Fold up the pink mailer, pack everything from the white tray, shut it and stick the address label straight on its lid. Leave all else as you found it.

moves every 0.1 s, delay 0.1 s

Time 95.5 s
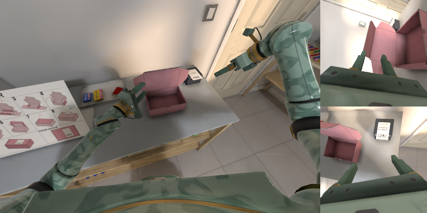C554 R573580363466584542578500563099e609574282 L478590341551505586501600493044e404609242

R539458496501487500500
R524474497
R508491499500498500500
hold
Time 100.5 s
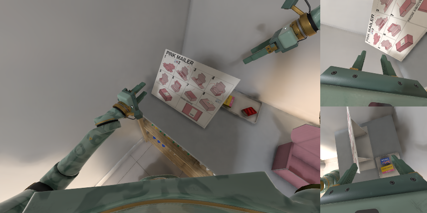C554 R589563362459584536566500575099e615560283 L478590341551505586501600493044e404609241

R528550515500499500500
R521551507
R516551499e493525492
R514553494500500499500e494527488
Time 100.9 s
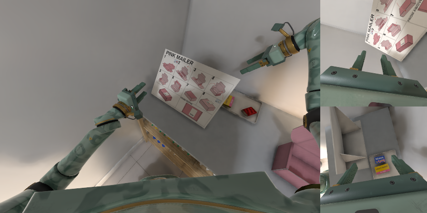C554 R600583368458584535565501576099e611568284 L478590340551505586501600493044e404609241

R512554493e495525487
R512554493e494522488
R513553494
R513548497500499499500
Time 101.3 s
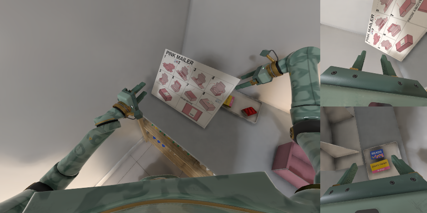C554 R605607365458584535565501576099e608579279 L478590340551505586501600493044e404609241

R508530499
hold
R500500499
hold
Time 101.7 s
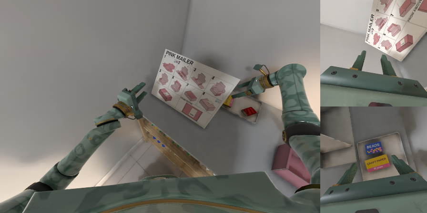C554 R609621365458584534564500577099e606582278 L478590340551505586501600493044e404609241

hold
hold
R500499500
R500499501
hold
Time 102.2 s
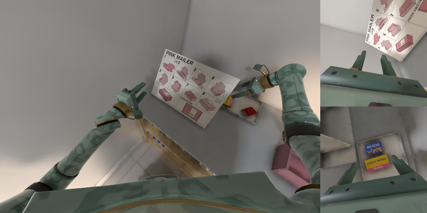C554 R609621365458584534564500577099e606582279 L478590341551505586501600493044e404609241

hold
hold
R488511510499500499500
R476524520497500497500
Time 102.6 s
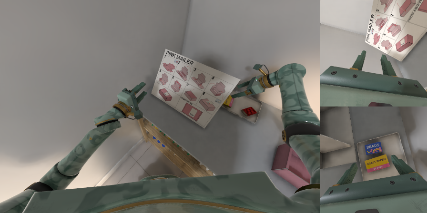C554 R609621366459584534564500577099e606582279 L478590341551505586501600493044e404609241

R473528524497500496500
R476527522497500496500
R482525515498500497500
R489522509
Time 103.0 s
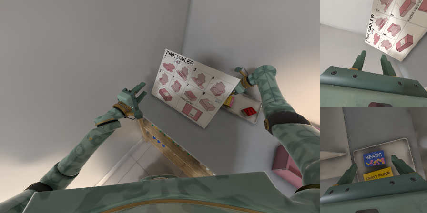C554 R598633375462588530564501577099e596580289 L478590341551505586501600493044e404609241

R494520505500501499500
R497517502
R499512501
R500507500500500499495
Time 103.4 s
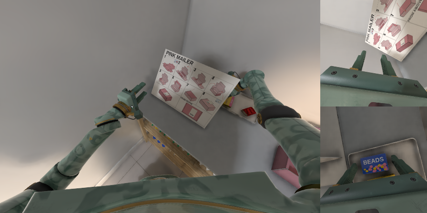C554 R596642377464588530564501577099e591579294 L478590341551505586501600493044e404609241

R500503500
R500501499500500500495
R499501499500500500495
hold
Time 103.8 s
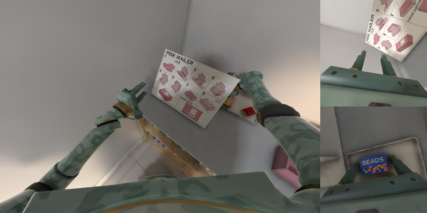C554 R596643377464588530564500577089e590578295 L478590341551505586501600493044e404609241

R499500500500500500495
hold
R500500500500500501495
hold
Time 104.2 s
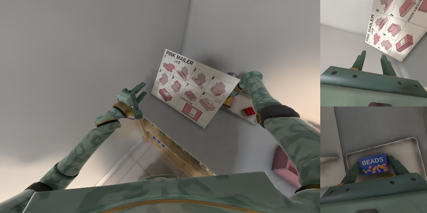C554 R596643378464588530564499577079e590578295 L478590341551505586501600493044e404609241

R499500499500500500495
hold
R500500499499500500495
hold
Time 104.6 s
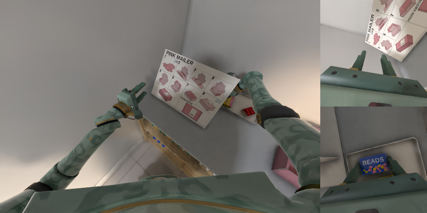C554 R595643377464588530564500577074e590579294 L478590341551505586501600493044e404609241

R500501500500500500500
hold
hold
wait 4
R500484499 L522500502
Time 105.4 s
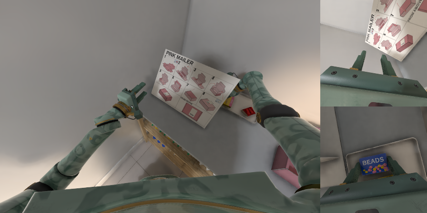C554 R595643378464588530564500577074e590578295 L478590341551505586501600493044e404609241

R501466498 L544500503
R505455495 L552499503
R506451489 L548499502
R505453475 L529499501
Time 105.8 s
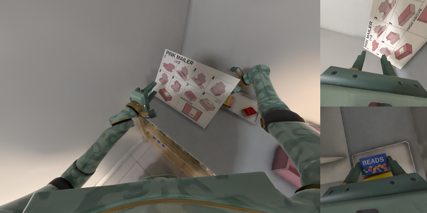C554 R596631376465589530564499577074e594581290 L493590342551505586502600493044e418613245

R504457461
R504459454
R503460453
R503461453
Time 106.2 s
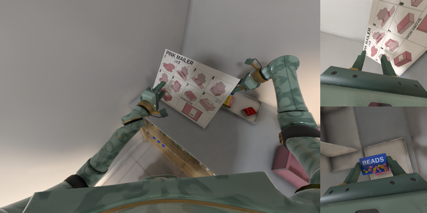C554 R598612362465588531565499576074e606584276 L500590342551505586501600494044e426614246

R503461453
R503460452e531477461
R503460452e526476462
R503461453e521477463
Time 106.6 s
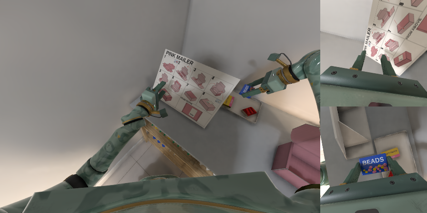C554 R600595341465588531565499576074e621577258 L500590342551505586501600494044e426614246

R502464456e515480468
R501477473499499500500
R500491491
R499498499
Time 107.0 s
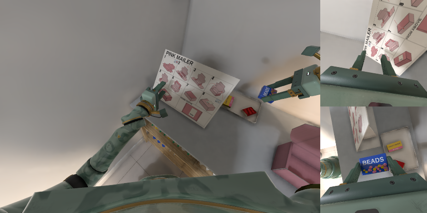C554 R601582324464588531565499576074e627570246 L500590343551505586501600494044e426614246

hold
hold
L500499499
hold
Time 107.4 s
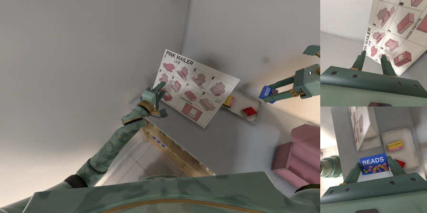C554 R601581324464588530564500577074e628569245 L500590342551505586501600493044e426614246

R500500499
L499499499
hold
hold
hold
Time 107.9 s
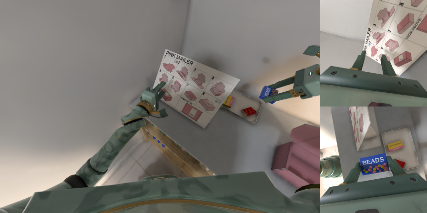C554 R601581324464588530564500577074e628569245 L500590342551505586501600493044e426614246

L500500500 B501501497
B503505487
B506509472
B508513458
B511517447
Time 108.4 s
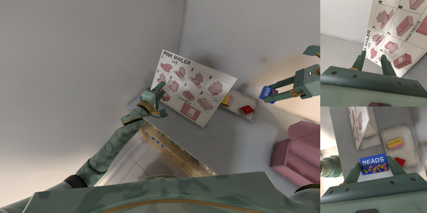C554 R601581324464588530564500577074e627569245 L500590342551505586501600493044e425614246

B513520438
B515522432
B516523429
B515522430
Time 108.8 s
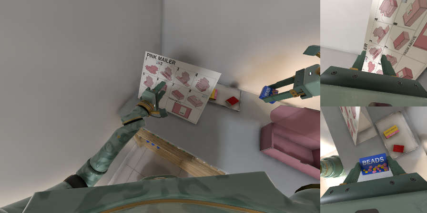C554 R601581324464588530564500577074e627569245 L500590342551505586501600494044e426614246

B514520435
B512518442
B510516452
B507512466
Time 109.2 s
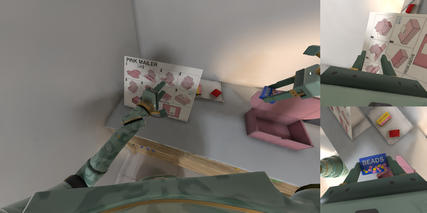C554 R601581324464588530564500577074e627569245 L500590342551505586501600493044e426614246

B504507480
hold
hold
hold
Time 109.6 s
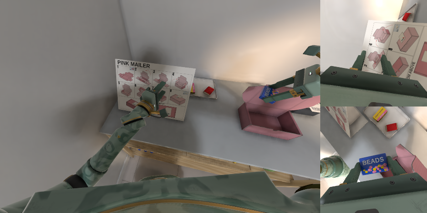C554 R601581324464588530564500577074e628569245 L500590342551505586501600493044e426614246

hold
R516513500500512500500
R532527499500525500500
R537532498500529500500
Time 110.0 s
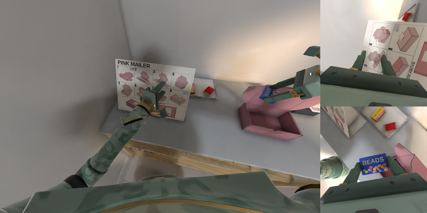C554 R604584324466588533569500572074e627572243 L500590342551505586502600493044e426614246

R538531498500529499500e481531487
R538531498500530499500e480530491
R538532498500530499500e480527493
R538532497500530499500e480524495
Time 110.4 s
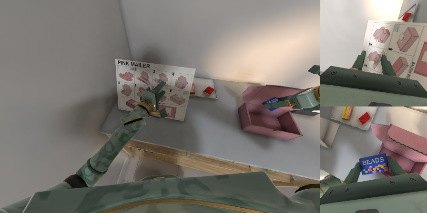C554 R620598324483588544594500535074e619585238 L500590342551505586501600493044e426614246

R538531497500530499500e481521498
R538532497500530499500e482519501
R536530496500527499500e484516503
R522518497500517500500
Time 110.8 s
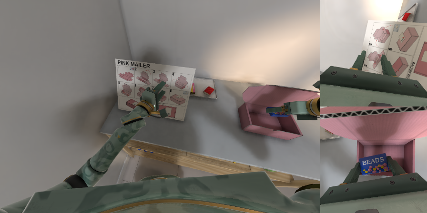C554 R637612323504588547600500491074e611595236 L500590342551505586501600493044e426614246

hold
R501500499
hold
R501502502
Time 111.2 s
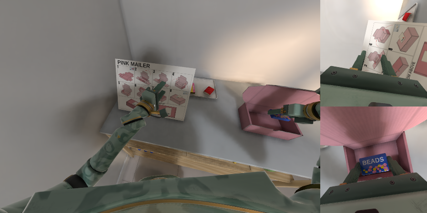C554 R643616322511588546597500476074e608597237 L500590342551505586501600493044e426614246

R504513512500501500500
R507525523
R508531525500501499500
R506533520
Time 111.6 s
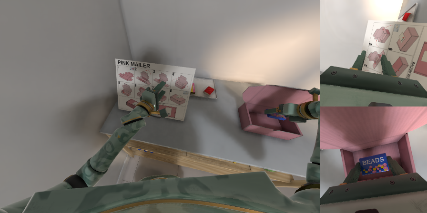C554 R645622327511589545597501476074e608597242 L500590342551505586501600493044e426614246

R503533513
R502532507
R501525503
R500517501
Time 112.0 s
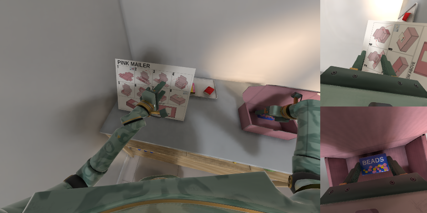C554 R647637334512589545597500475074e605599247 L500590342551505586501600493044e426614246

R500511500
R500508500
hold
hold
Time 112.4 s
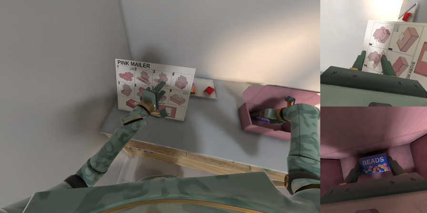C554 R647643334512588545597500475074e603600247 L500590342551505586501600493044e426614246

hold
R500500500500500500510
R500500500500500500508
hold
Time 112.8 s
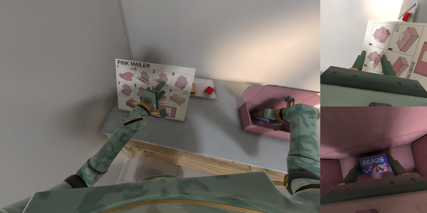C554 R647644335512588545597500475084e603600247 L500590342551505586501600493044e426614246

hold
hold
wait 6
R500484499e500499500
R500468497
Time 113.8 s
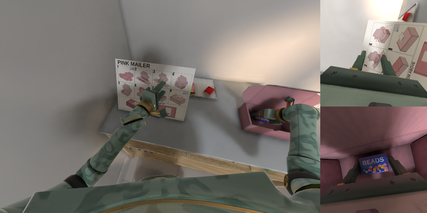C554 R647644335512588545597500475082e603600247 L500590342551505586501600493044e426614246

R498462490
R494462482
R486463478500502501500
R477467481500504501497
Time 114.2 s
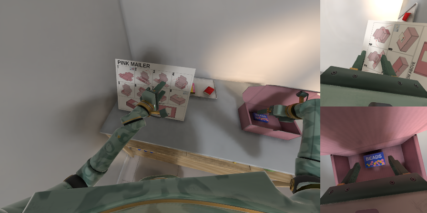C554 R646629330512588545597499475082e606599244 L500590342551505586501600493044e426614246

R465483498500506500500
R454498517499509500500e484511512
R450503527499511501500e480513525
R451502530500512501497e478512530
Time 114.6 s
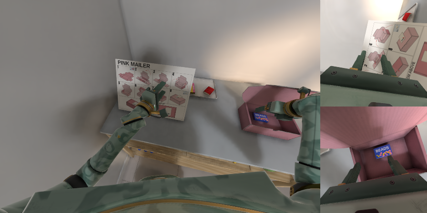C554 R631621329517588544594499465079e602602242 L500590342551505586501600494044e426614246

R452502531500512500500e475510534
R454501533500511500500e471507537
R455502535500510500500
R456504535501510500500
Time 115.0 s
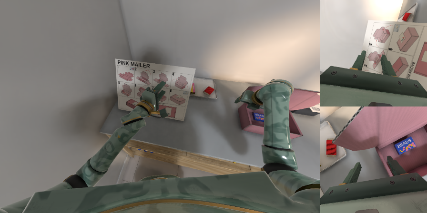C554 R610621343524589540586499449076e591606257 L500590342551505586501600494044e426614246

R457506535501510500500
R457507537500509500500
R459509539500508500500
R464510541501506500500
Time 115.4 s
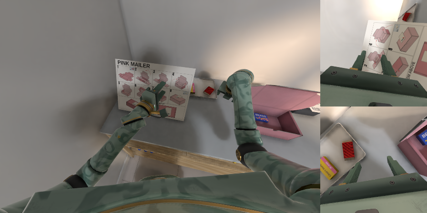C554 R591624359530588535577499436076e576605273 L500590342551505586501600493044e426614246

R477507547501503501500
R489502550
R497500532
hold
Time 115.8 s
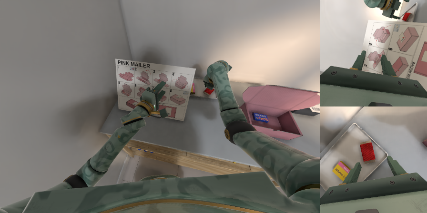C554 R580627380533588533572499431076e568594291 L500590342551505586501600493044e426614246

hold
R501500499
R501502502500500500497
R506513512500499500500
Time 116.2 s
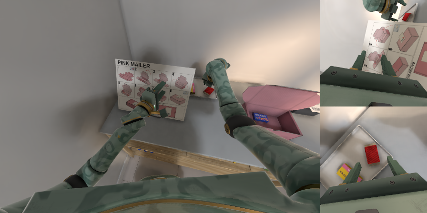C554 R580627382532588534573500431076e568592293 L500590342551505586501600493044e426614246

R511524521500498500500
R511527520
R508524513
R505519506
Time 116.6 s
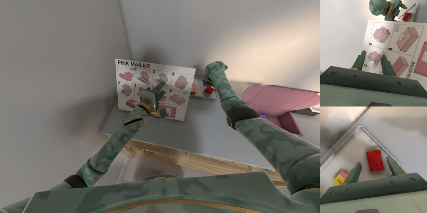C554 R583635389532589534574499432073e569585298 L500590342551505586501600493044e425614246

R503515503
R501511501
R500508500501499500495
hold
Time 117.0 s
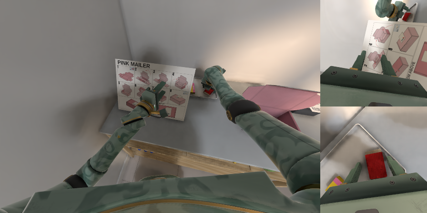C554 R585643392532588534574500433073e568581301 L500590342551505586501600493044e426614246

R500502499500500500495
hold
R500502499499500500495
hold
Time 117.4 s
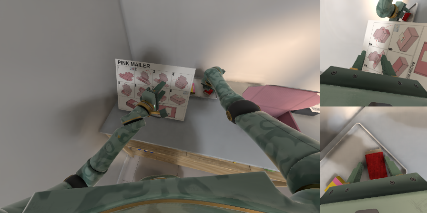C554 R585643392532588535574500433063e568581301 L500590342551505586501600493044e426614246

R500502498500500500495
hold
R501502498499500500495
hold
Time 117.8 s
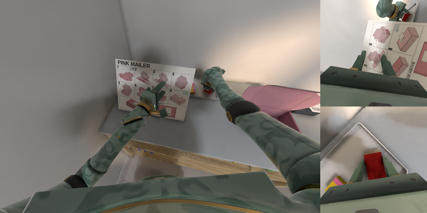C554 R585643392532588536574500433053e568582301 L500590342551505586501600493044e426614246

R501502499499500500495
hold
hold
hold
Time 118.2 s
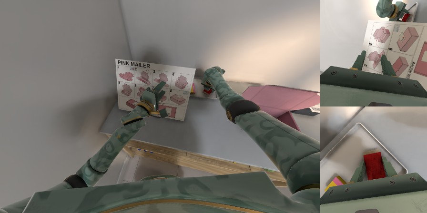C554 R585643392532588535574500433049e568581301 L500590342551505586501600494044e426614246

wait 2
R500485499
R500467497
R498456492e510511490
R497454483
